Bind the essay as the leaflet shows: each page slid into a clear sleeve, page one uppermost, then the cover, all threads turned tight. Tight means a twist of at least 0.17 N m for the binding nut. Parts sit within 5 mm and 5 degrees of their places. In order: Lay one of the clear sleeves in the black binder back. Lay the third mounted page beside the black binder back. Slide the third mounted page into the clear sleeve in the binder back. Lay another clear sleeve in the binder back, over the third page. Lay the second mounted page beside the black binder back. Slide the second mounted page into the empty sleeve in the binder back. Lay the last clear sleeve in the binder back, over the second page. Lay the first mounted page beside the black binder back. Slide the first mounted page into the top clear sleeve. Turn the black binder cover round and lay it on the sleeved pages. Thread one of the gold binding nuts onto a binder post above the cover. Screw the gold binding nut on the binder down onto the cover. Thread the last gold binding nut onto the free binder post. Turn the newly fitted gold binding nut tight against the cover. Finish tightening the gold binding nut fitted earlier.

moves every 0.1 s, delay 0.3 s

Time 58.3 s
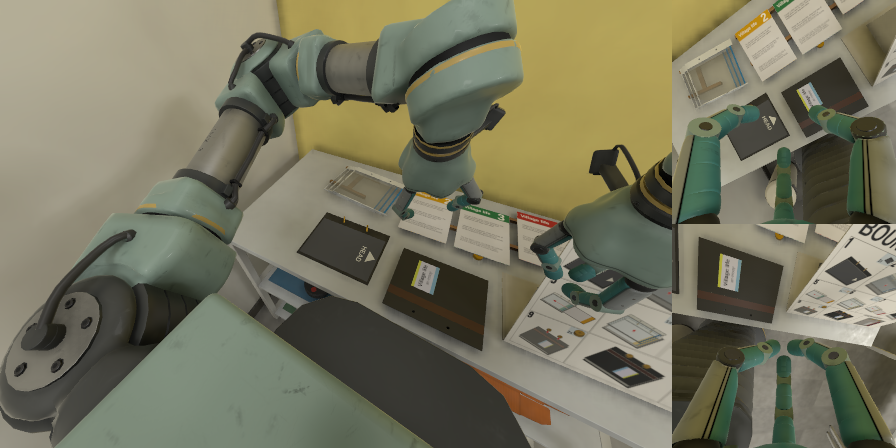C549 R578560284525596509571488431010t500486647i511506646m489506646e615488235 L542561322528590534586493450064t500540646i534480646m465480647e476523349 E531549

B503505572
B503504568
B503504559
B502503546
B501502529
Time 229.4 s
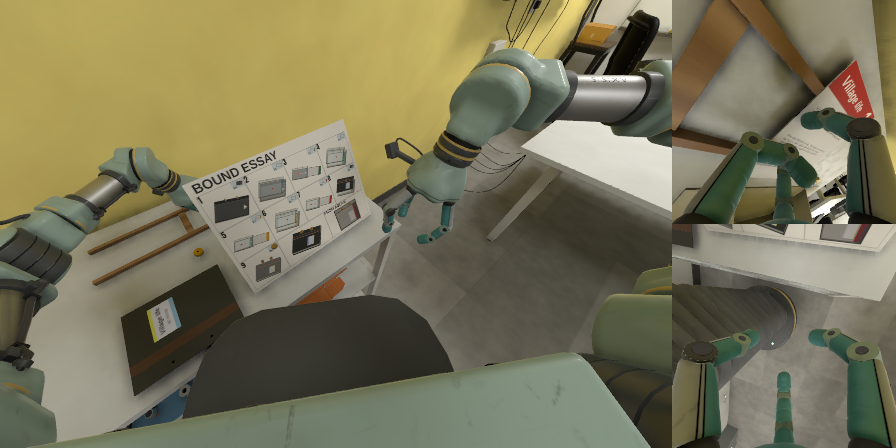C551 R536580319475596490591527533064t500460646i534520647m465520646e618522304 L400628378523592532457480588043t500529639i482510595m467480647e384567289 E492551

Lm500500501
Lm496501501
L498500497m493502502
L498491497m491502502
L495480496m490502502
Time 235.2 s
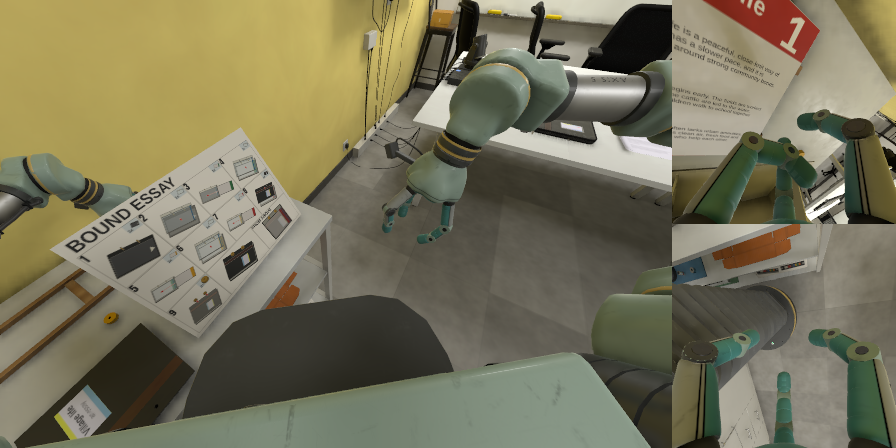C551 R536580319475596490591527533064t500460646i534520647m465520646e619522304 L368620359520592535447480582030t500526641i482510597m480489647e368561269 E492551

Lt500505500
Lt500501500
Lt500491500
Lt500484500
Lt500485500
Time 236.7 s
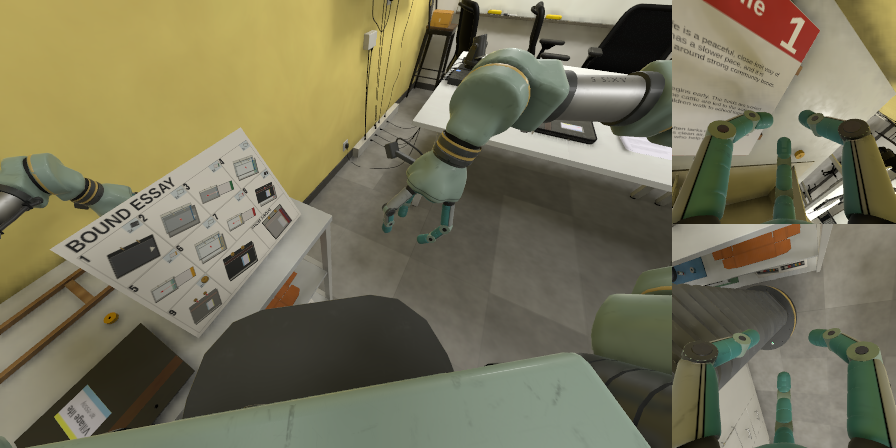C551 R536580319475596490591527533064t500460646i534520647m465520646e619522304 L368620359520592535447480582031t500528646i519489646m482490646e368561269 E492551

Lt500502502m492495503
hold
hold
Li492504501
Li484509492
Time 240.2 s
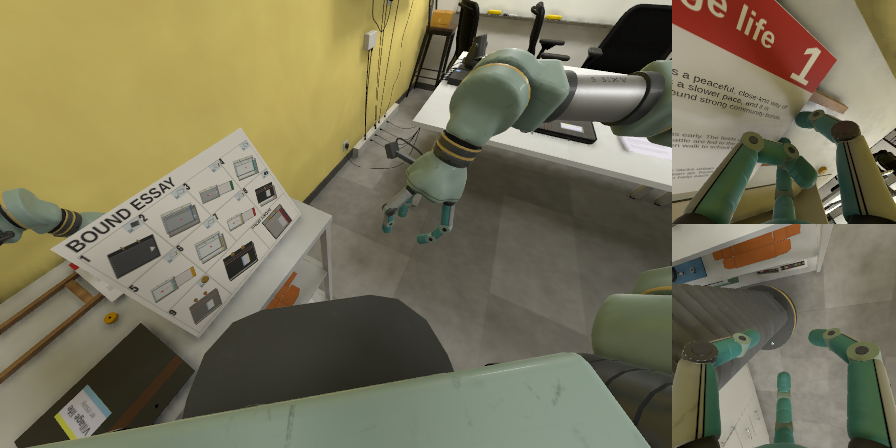C551 R536580319475596490591527533064t500460646i534520647m465520646e619522304 L356629343519592535446480582028t500523647i482510595m480489646e363564256 E492551

L483498457
L484498459
L486497463
L488497467
L489497470
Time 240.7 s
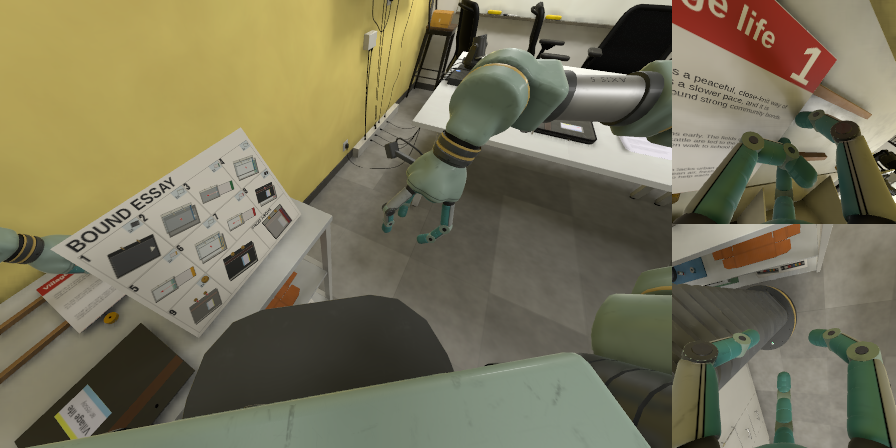C551 R536580319475596490591527533064t500460646i534520647m465520646e619522305 L348629326519592535446480582028t500523647i482510595m480489646e359559241 E492551

L490497472
L492497478
L496497486
hold
hold
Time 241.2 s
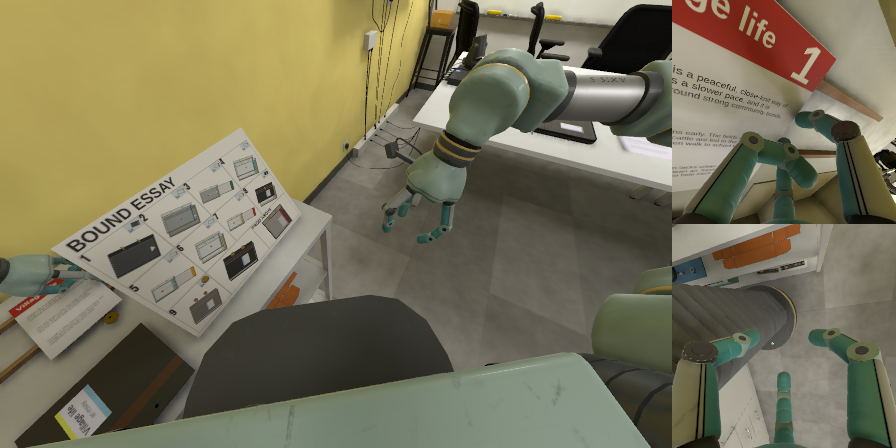C551 R536580319475596490591527533064t500460646i534520647m465520646e619522305 L343629313519591535446480582028t500523647i482510595m480489646e357554230 E492551

hold
L498499491
L495499483
L491499473
L489499469
L488499466
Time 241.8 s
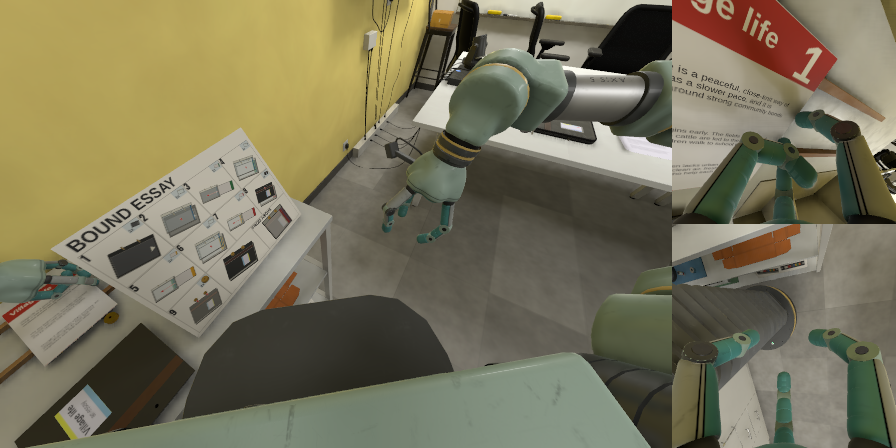C551 R536580319475596490591527533064t500460646i534520647m465520646e619522305 L342629310519592535446480582028t500523647i482510595m480489646e357552227 E492551

L487499464
L486499462
L485500461
L484500460
L484500459
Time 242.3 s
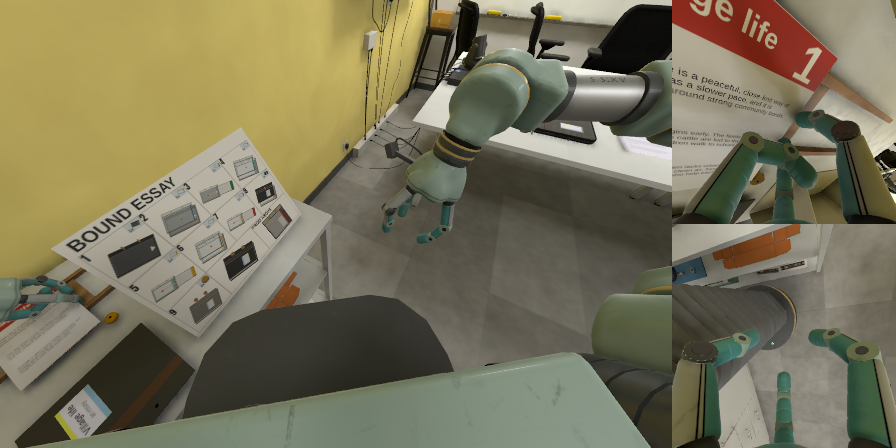C551 R536580319475596490591527533064t500460646i534520647m465520646e619522305 L338629299519591535446480582028t500523647i482510595m480489646e357547221 E492551

L485500460
L486500463
L488500469
L491500476
L495500485
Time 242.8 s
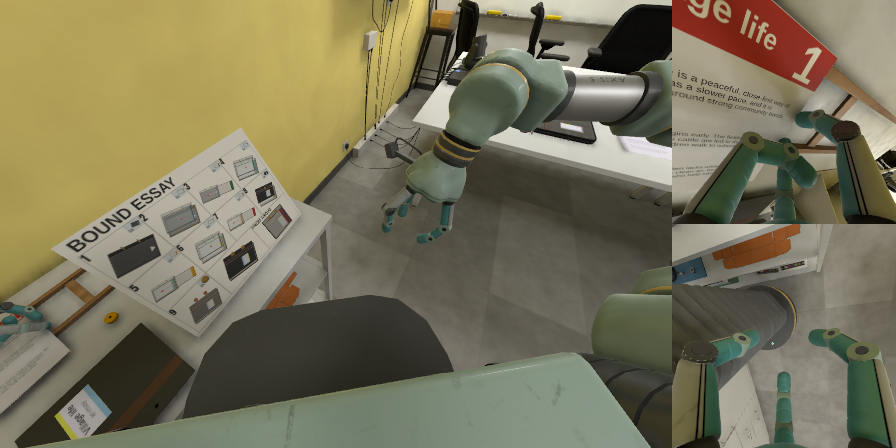C551 R536580319475596490591527533064t500460646i534520647m465520646e618522305 L331629283519591536446480582029t500523647i482510595m479489646e358540214 E492551

hold
hold
hold
hold
L502496500
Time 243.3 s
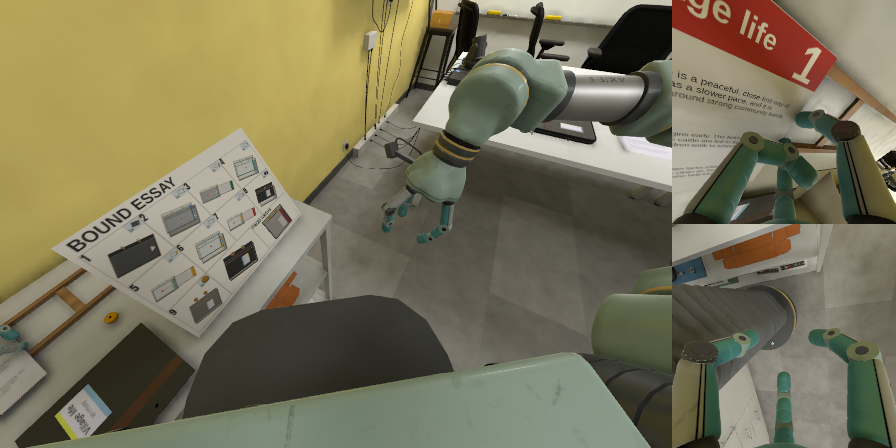C551 R536580319475596490591527533064t500460646i534520647m465520646e618522305 L327629274519591536446479582029t500523647i482510595m479489646e358538211 E492551

L503490501m500499500
L502480501500500501500t500501500m499500500
L498469499500501502500t500515505i508495516m493496500
L484463489500503508500t500534506i528484537m479488500e504486487
L469461478500506514500t500541503i554469547m468481500
L454461465500510523500t500537497i561465536m469481500
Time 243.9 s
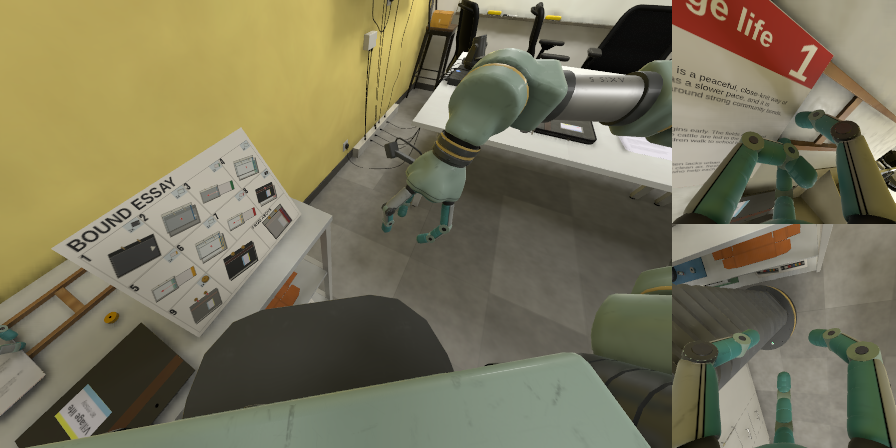C551 R536580319475596490591527533064t500460646i534520647m465520646e619522305 L327627274519592535446480582029t500523647i482510595m479489646e359536210 E492551

L449463456500513529500t500524495i545474516
L456468450499516535500t500514496i530483503
L469473448499516538500t500508497i516491499
L487481452500516537500
L503488458500514533500i505497500
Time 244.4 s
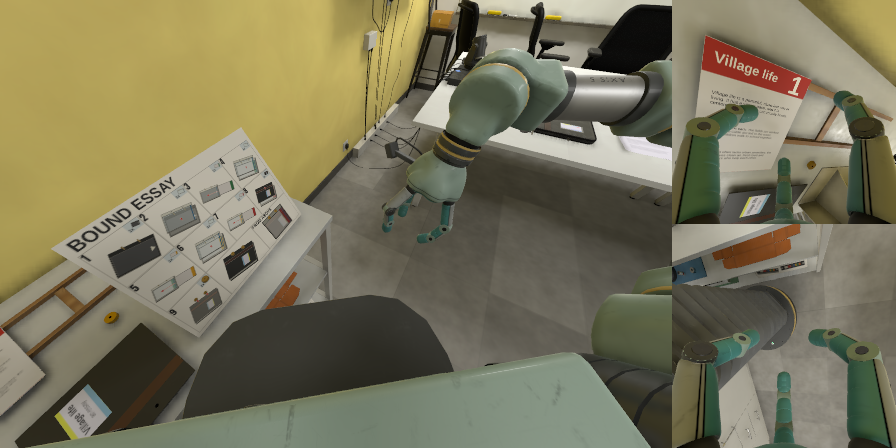C551 R536580319475596490591527533064t500460646i534520647m465520646e619522305 L314612265502594534460469586108t500573650i542476647m445468647e362528203 E492551

L513495468501512526500t500498500
L517499477501509520500t500496500e517474488
L514499488501506512500t500494500e510482496
L509499495t500494500e504489501
Lt500494500e501496501
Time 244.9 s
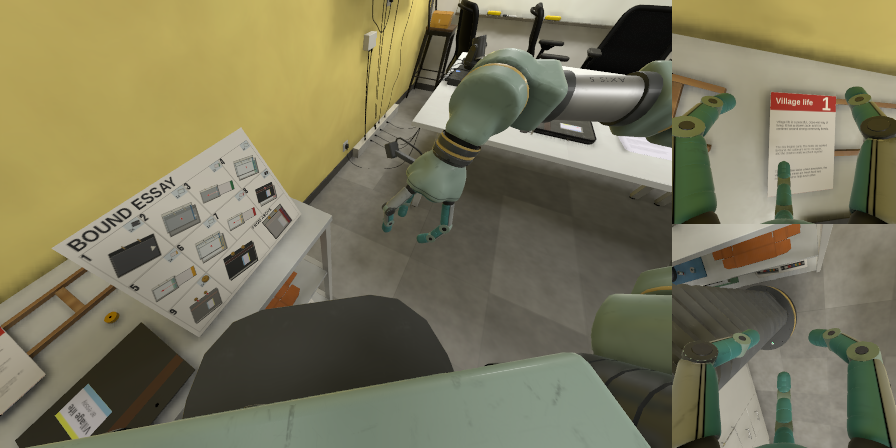C551 R536580320475596490591527533064t500460646i534520647m465520646e618522305 L306605247465586537497459591128t500581647i559466647m442466647e371515187 E492551

Lt500494500
Lt500495500
hold
L501498500
L501498502 B500500501
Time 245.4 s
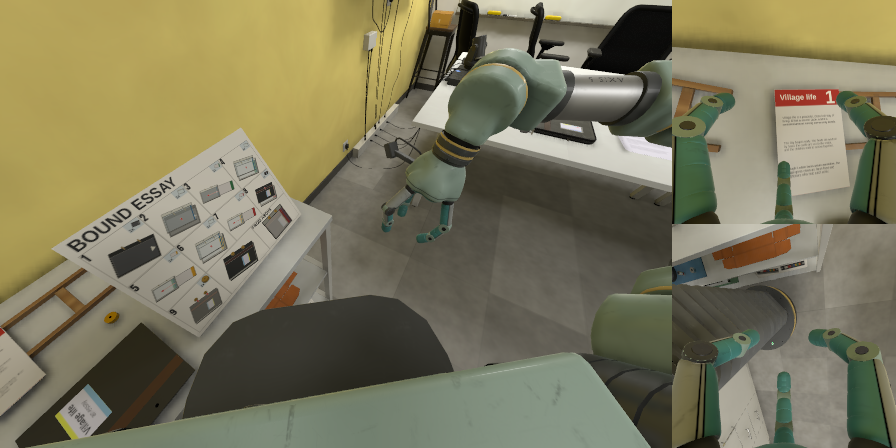C551 R536580320475596490591527533064t500460646i534520647m465520646e618522305 L310606244458582540506459591121t500571647i559466647m442466647e374511186 E492551

L502498505500501500500 B499501503
L503498508 B499502505
L504499511500502500500 B498502507
L504499515500502500500 B498502508
L506499519500503500500 B497503510
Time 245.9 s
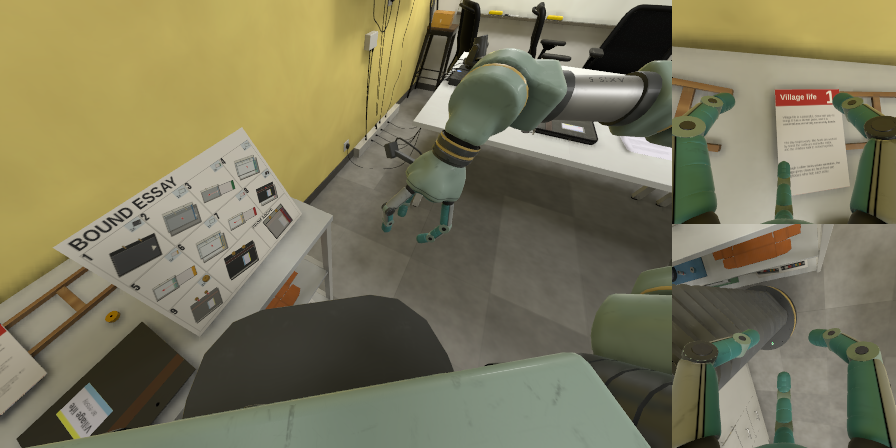C551 R536580320475596490591527533064t500460646i534520647m465520646e618522305 L310605245459582540506459591119t500568647i559466647m442466647e374510187 E492551

L507498522500503500500 B497504511
L508498524500503500500e493492524 B497504513
L508499527500503500500e493494523 B497504514
L510499531500504500500e493498520 B496504516
L512499533501505500500e493504513 B496505517
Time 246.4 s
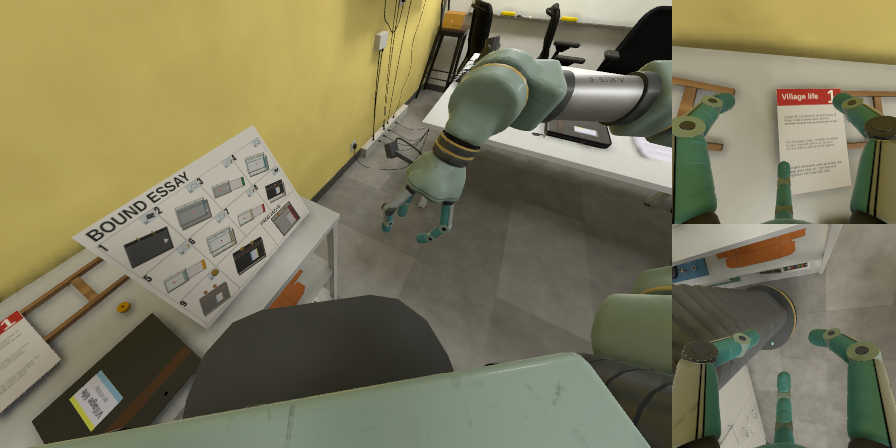C551 R536580320475596490591527533064t500460646i534520647m465520646e619522305 L312606252460582541509459591119t500568647i559466647m442466647e372509193 E492551

L513498535501505500500 B496505519
L514498537501505500500 B495506520
L515498540500505500500 B495506521
L516498541500505500500 B495506522
L517498543500506501500 B495506523
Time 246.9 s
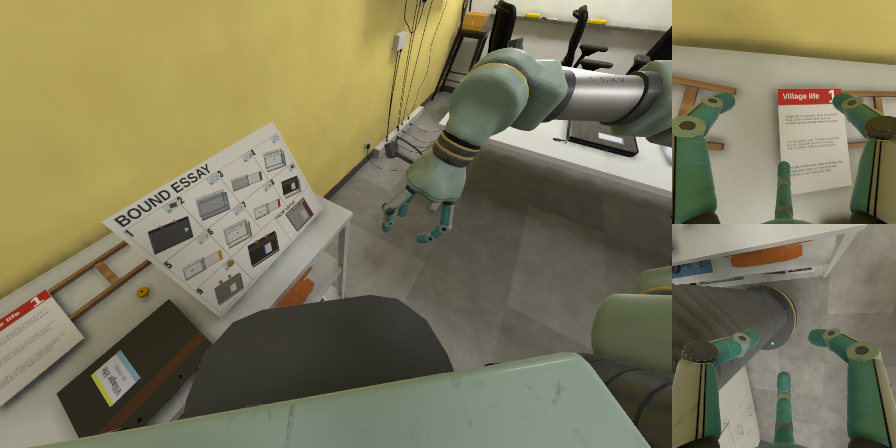C551 R536580319475596490591527533064t500460646i534520647m465520646e619522304 L316606266463582543514459590119t500568647i559466647m442466647e369508200 E492551

L519498544500506500500 B494507523
L521498545500506500500 B494507524
L522498546500506500500 B494507525
L524498547501506500500 B494507525
L525498547501507500500 B494508525
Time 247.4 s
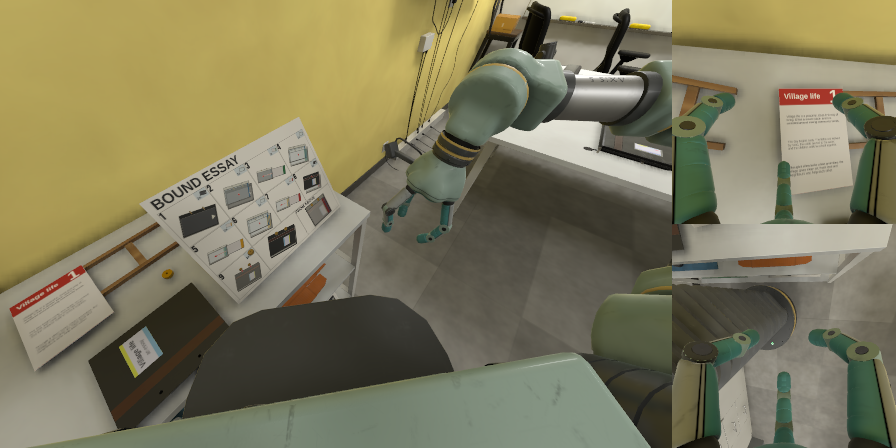C551 R536580319475596490591527533064t500460646i534520647m465520646e619522304 L322606283466582546521459589119t500568647i559466647m442466647e365514205 E492551

L526498547501507500500 B494508526
L526499547500507501500 B493507526
L527499546500507500500 B493507526
L529498545500506500500 B494507526
L529497544501506500500 B494508526
